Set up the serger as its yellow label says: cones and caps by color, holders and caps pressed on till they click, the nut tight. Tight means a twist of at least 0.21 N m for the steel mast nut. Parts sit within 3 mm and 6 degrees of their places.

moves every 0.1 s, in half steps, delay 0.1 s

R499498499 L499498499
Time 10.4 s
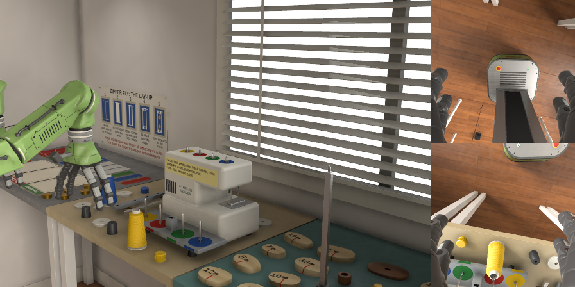C513 R417606556500600500416500554126t518426647i518574647m482574647r482426647e370571501 L344606598500600500584500446126t518574647i518426647m482426647r482574647e287566552

R499494499 L499494499
R499480499e500482500 L499480499e500482500
R499462499e500464500 L499464499e500466500
R499452499e500454500 L499452499e500454500
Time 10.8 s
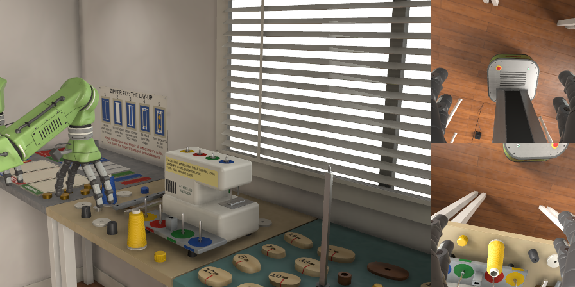C513 R417601556500600500416500554126t518426647i518574647m482574647r482426647e371566501 L345601598500600500584500446126t518574647i518426647m482426647r482574647e287562552

R497452497e500454500 L497450497e500454500
R497458497e500458500 L497456497e500458500
R499470499e500468500 L499470499e497466500
R499486499
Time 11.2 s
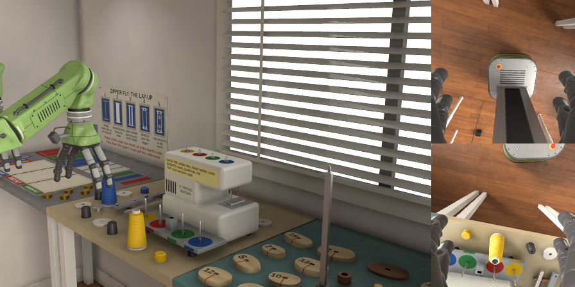C513 R417592556500600500416500554126t518426647i518574647m482574647r482426647e370557501 L344592598500600500584500446126t518574647i518426647m482426647r482574647e287553552

hold
hold
hold
hold
R508498509 L501496504501490499500
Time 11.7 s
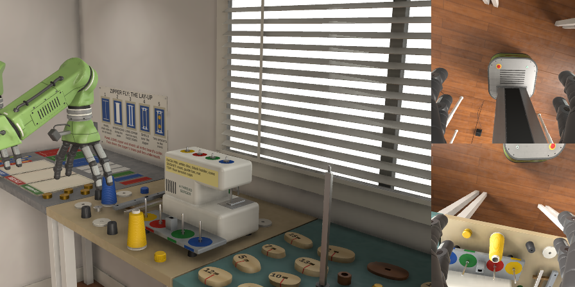C513 R417592556500600500416500554126t518426647i518574647m482574647r482426647e370557501 L344592598500600500584500446126t518574647i518426647m482426647r482574647e287553552

R518498521e517490520 L506494514501476499500
R531498534e525482531 L511492526503462497500
R542496546e534480540 L515490536501450496500
R557494556501496499500e546478553 L519486543501438496500
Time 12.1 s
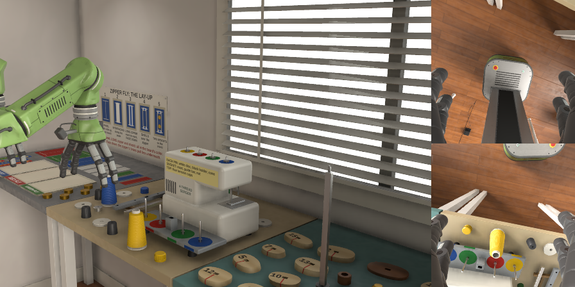C513 R422592562500600499416500554126t518426647i518574647m482574647r482426647e376554508 L346591602501600501594499465126t518574647i518426647m482426647r482574647e290554555

R569488559501494499500e555470559 L522482548501430496500
R577482547501492499500 L524480553501424496500e538492539
R582474529501488499500 L524478553500422497500e536480540
R583464502501480499500e531484523 L522474551499422499500e535474541
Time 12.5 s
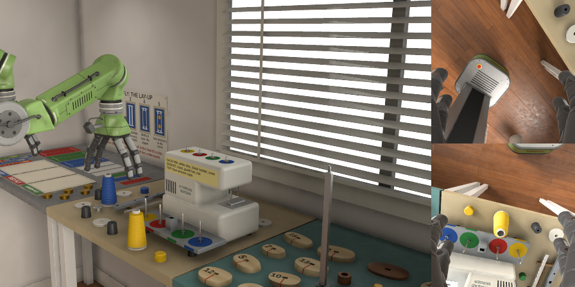C513 R437590573499600499413500550126t518426647i518574647m482574647r482426647e389547520 L352587613503600503598497519126t518574647i518426647m482426647r482574647e298552563

R582456478503476497500e527496510 L521472550497422497500e536470543
R577452458501474499500e527500505 L519468548499424499500e535470544
R571448444500472500500e528498503 L519468548497424500500e535466544
R567448437499472501500 L518470544497430500500
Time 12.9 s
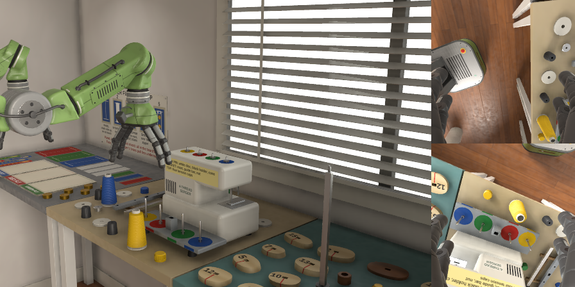C513 R454581568500600501406500533126t518426647i518574647m482574647r482426647e399544521 L357582625502600502571498570126t518574647i518426647m482426647r482574647e306545573

R563448436500470500500 L514472540499440501500
R557452433499472499500 L510478530499452501500
R552454433499474499500 L507482521500464500500
R544456440499476499500 L503488514500476500500
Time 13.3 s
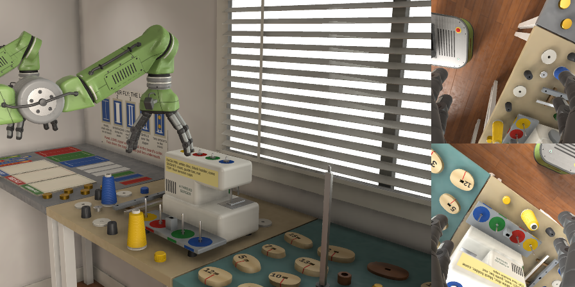C513 R469570554500600500401500512126t518426647i518574647m482574647r482426647e406534517 L360576633500600500536500593126t518574647i518426647m482426647r482574647e311541580

R537462447499478499500 L500492508500486500500
R530470456500484500500 L497494503500494500500
R523476469500488500500 L497498500500498500500
R514482480500492497500
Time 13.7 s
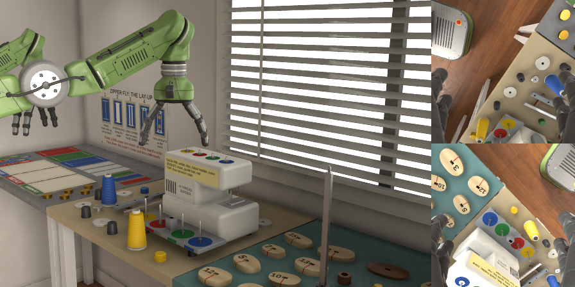C513 R477563543499600500400499498126t518426647i518574647m482574647r482426647e411526514 L361575634500600500527500596126t518574647i518426647m482426647r482574647e312540581

R507488487500496497500
R500494492500498500500
L496498499
hold
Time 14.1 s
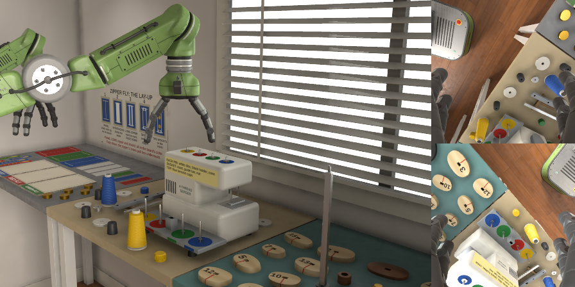C513 R479562541500600501400500494126t518426647i518574647m482574647r482426647e411525514 L361575634500600500527500596126t518574647i518426647m482426647r482574647e312540581

R497498500
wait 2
R494496500 L496498499
L493498499
hold
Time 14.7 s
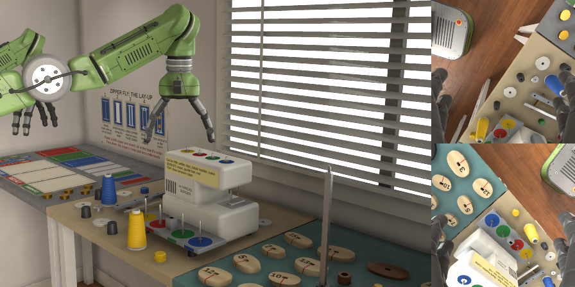C513 R479561541500600500400500494126t518426647i518574647m482574647r482426647e411525514 L361575634500600500527500596126t518574647i518426647m482426647r482574647e312540581

hold
R496498499
hold
B501500500
B506499498
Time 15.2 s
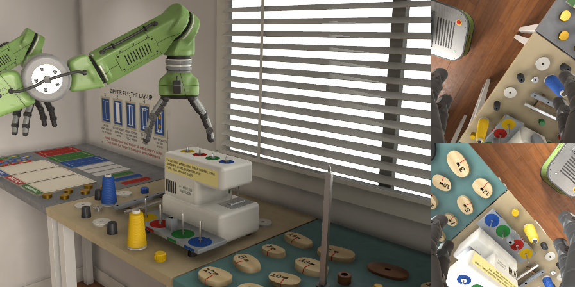C513 R479561541500600500400500494126t518426647i518574647m482574647r482426647e411525514 L360575634500600500527500596126t518574647i518426647m482426647r482574647e312540581

B512498496
B518498494
B524497492
B530496490
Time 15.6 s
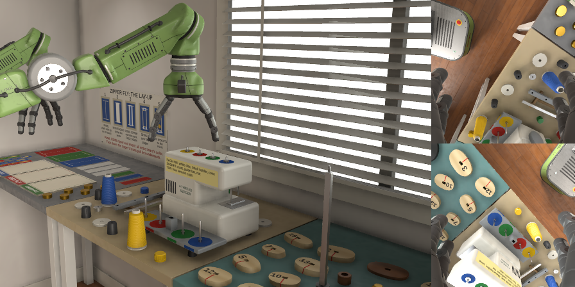C513 R484561543500600501400500496126t518426647i518574647m482574647r482426647e416525518 L367575639500600500528500596126t518574647i518426647m482426647r482574647e318540587

B535495488
B539495487
B543494486
B546493485
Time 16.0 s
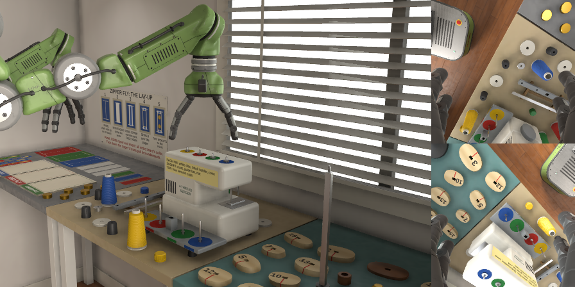C513 R496561550500600500400500500126t518426647i518574647m482574647r482426647e428525527 L383575650500600500532500595126t518574647i518426647m482426647r482574647e332540599

B549493483
B552493482
B554493482
B554492482
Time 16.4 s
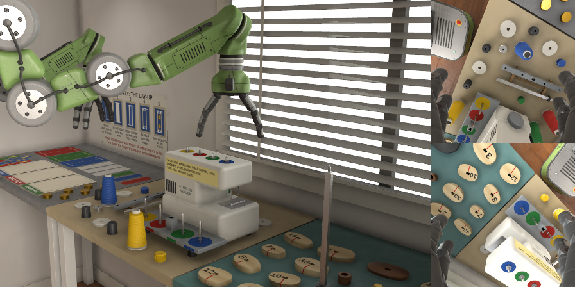C513 R513561557500600501400500505126t518426647i518574647m482574647r482426647e444525538 L406575663500600500537500593126t518574647i518426647m482426647r482574647e352540615

B553492482
B553492482
B552493483
B549493484
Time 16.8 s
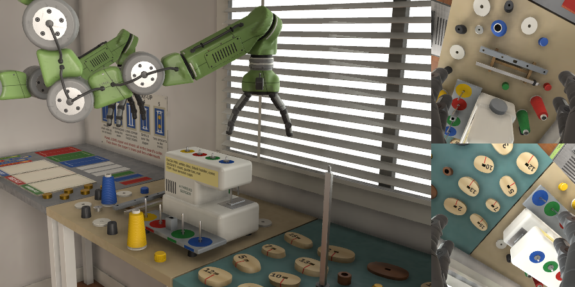C513 R532561564500600500401500511126t518426647i518574647m482574647r482426647e461525548 L430575675500600500542500591126t518574647i518426647m482426647r482574647e373540630

B546494485
B543494485
B539495487
B535495488
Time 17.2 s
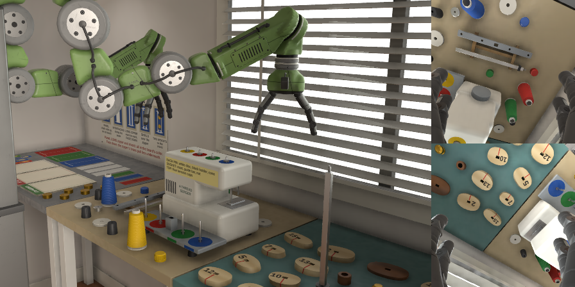C513 R547561569500600500401500515126t518426647i518574647m482574647r482426647e475525556 L450575685500600500546500589126t518574647i518426647m482426647r482574647e391540642

B529496490
B524497492
B518498494
B512498496
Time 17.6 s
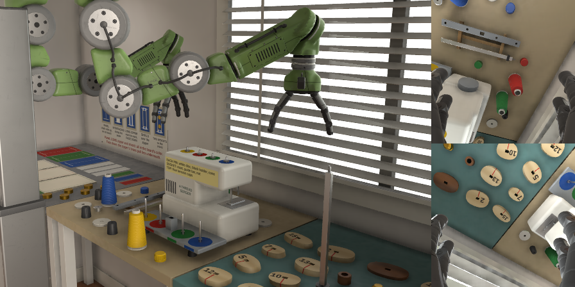C513 R556562571500600500402500517126t518426647i518574647m482574647r482426647e483525560 L462575689500600500548500588126t518574647i518426647m482426647r482574647e402540648

B505499498
hold
hold
hold
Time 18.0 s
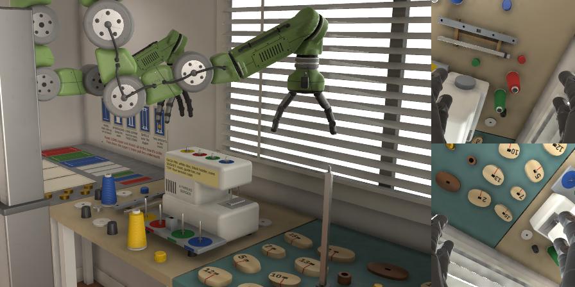C513 R556561571500600501402500518126t518426647i518574647m482574647r482426647e484525560 L463575689500600500549500587126t518574647i518426647m482426647r482574647e403540649

hold
hold
E504503
E519514
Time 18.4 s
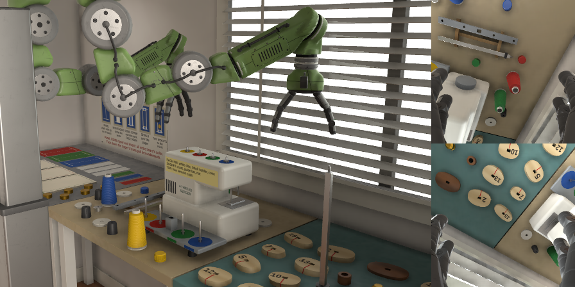C513 R556561571500600500402500518126t518426647i518574647m482574647r482426647e484525561 L463575690500600500549500587126t518574647i518426647m482426647r482574647e403540649

E539529
E549536
E540530
hold
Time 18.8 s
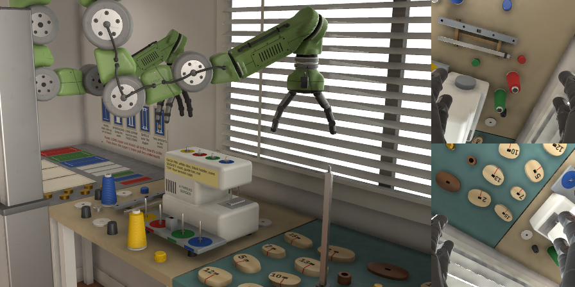C513 R556561571500600501402500518126t518426647i518574647m482574647r482426647e484525561 L463575690500600500549500587126t518574647i518426647m482426647r482574647e403540649

hold
hold
hold
hold
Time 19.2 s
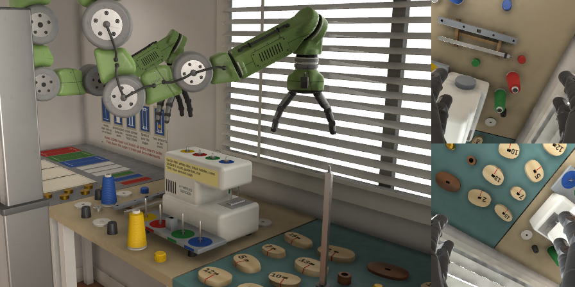C513 R556561571500600500402500518126t518426647i518574647m482574647r482426647e484525561 L463575690500600500549500587126t518574647i518426647m482426647r482574647e403540649

hold
hold
hold
hold
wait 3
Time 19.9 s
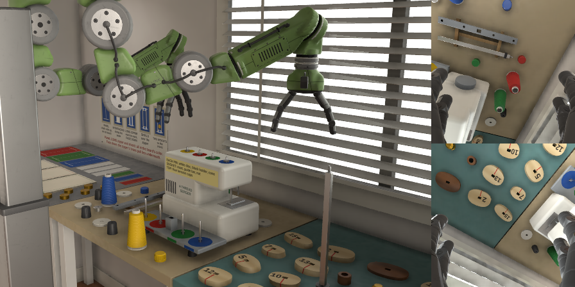C513 R556561571500600500402500518126t518426647i518574647m482574647r482426647e484525561 L463575690500600500549500587126t518574647i518426647m482426647r482574647e403540649

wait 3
L487510502t500498500i500502500m500502500r500498500
L476522505500498500500t500493500i500507500m500507500r500493500e486514497
L463536509500496500500t500488500i500512500m500512500r500488500e474518495
L452548512500494500500t500489500i500511500m500511500r500489500e466522492
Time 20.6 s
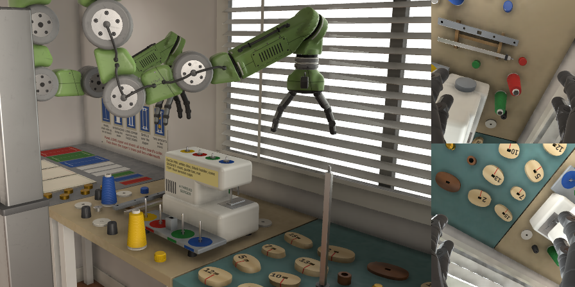C513 R556561571500600501402500518126t518426647i518574647m482574647r482426647e484525561 L460578690500600500548500588123t518569647i518431647m482431647r482569647e400542648

L441562515500492500500t500491500i500511500m500511500r500489500e457532487
Re501498501 L434570517500492500500t500494500i500511500m500511500r500489500e454542484
L430576518500492500500t500495500i500511500m500511500r500489500
L430578518500492500500t500495500i500511500m500511500r500489500
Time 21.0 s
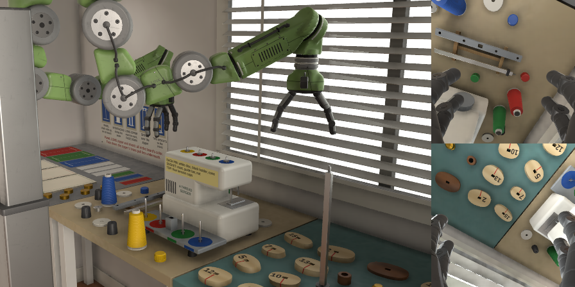C513 R556561571500600500402500518126t518426647i518574647m482574647r482426647e484525560 L448593694500600500543500590097t518558647i518445647m482445647r482555647e390551645

L430578518500492500500t500494499i500511497m500511497r500489497
L430578518500492500500t500492500i500511493m500511493r500489493
L431580517503492500500t500492500i500511490m500511490r500489490
L431582517503492500500t500491497i500505493m500505493r500495493
